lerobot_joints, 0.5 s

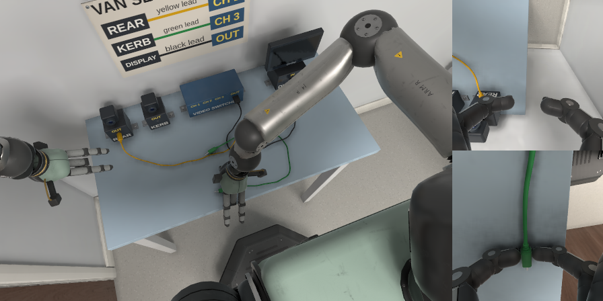R joints 93 -2 -118 105 -48 -8 19, 360 124 0, -1 25 -97, -100 9 4, 12, tips 0 -17 128, 23 100 131, 0 12 130, -23 100 131. L joints 120 77 -124 100 -71 1 19, 520 502 143, 25 -1 -97, 5 100 0, 29, tips 0 24 129, 23 -102 130, 0 -23 131, -23 -102 129. Torso joints 720. Base. Camera 138 181 824, 39 -12 -91, -35 -94 -3
{"right_j1.pos": 92.5, "right_j2.pos": -1.7, "right_j3.pos": -118.1, "right_j4.pos": 105.5, "right_j5.pos": -47.7, "right_j6.pos": -8.0, "right_j7.pos": 19.2, "right_grip.pos": 9, "right_thumb_x.pos": 0.0, "right_thumb_y.pos": -17.1, "right_thumb_z.pos": 127.7, "right_index_x.pos": 23.0, "right_index_y.pos": 100.3, "right_index_z.pos": 131.3, "right_middle_x.pos": 0.0, "right_middle_y.pos": 12.3, "right_middle_z.pos": 130.2, "right_ring_x.pos": -23.0, "right_ring_y.pos": 100.2, "right_ring_z.pos": 131.3, "left_j1.pos": 120.4, "left_j2.pos": 77.3, "left_j3.pos": -124.5, "left_j4.pos": 99.7, "left_j5.pos": -70.6, "left_j6.pos": 0.7, "left_j7.pos": 18.7, "left_grip.pos": 23, "left_thumb_x.pos": 0.0, "left_thumb_y.pos": 24.2, "left_thumb_z.pos": 129.2, "left_index_x.pos": 23.0, "left_index_y.pos": -101.7, "left_index_z.pos": 130.1, "left_middle_x.pos": 0.0, "left_middle_y.pos": -22.8, "left_middle_z.pos": 130.6, "left_ring_x.pos": -23.0, "left_ring_y.pos": -102.4, "left_ring_z.pos": 128.9, "t1.pos": 720.4, "forward.pos": 0.0, "left.pos": 0.0, "turn_left.pos": 0.0}

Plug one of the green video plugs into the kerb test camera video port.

{"right_j1.pos": 92.1, "right_j2.pos": -1.6, "right_j3.pos": -118.4, "right_j4.pos": 105.2, "right_j5.pos": -47.5, "right_j6.pos": -7.8, "right_j7.pos": 18.9, "right_grip.pos": 0, "right_thumb_x.pos": 0.0, "right_thumb_y.pos": -3.2, "right_thumb_z.pos": 119.8, "right_index_x.pos": 23.0, "right_index_y.pos": 96.7, "right_index_z.pos": 134.4, "right_middle_x.pos": 0.0, "right_middle_y.pos": -11.3, "right_middle_z.pos": 113.8, "right_ring_x.pos": -23.0, "right_ring_y.pos": 96.6, "right_ring_z.pos": 133.9, "left_j1.pos": 120.4, "left_j2.pos": 77.2, "left_j3.pos": -124.5, "left_j4.pos": 99.7, "left_j5.pos": -70.7, "left_j6.pos": 0.7, "left_j7.pos": 18.7, "left_grip.pos": 23, "left_thumb_x.pos": 0.0, "left_thumb_y.pos": 24.0, "left_thumb_z.pos": 129.1, "left_index_x.pos": 23.0, "left_index_y.pos": -102.4, "left_index_z.pos": 130.1, "left_middle_x.pos": 0.0, "left_middle_y.pos": -23.2, "left_middle_z.pos": 131.0, "left_ring_x.pos": -23.0, "left_ring_y.pos": -102.1, "left_ring_z.pos": 129.1, "t1.pos": 720.0, "forward.pos": -0.1, "left.pos": 0.0, "turn_left.pos": 0.0}
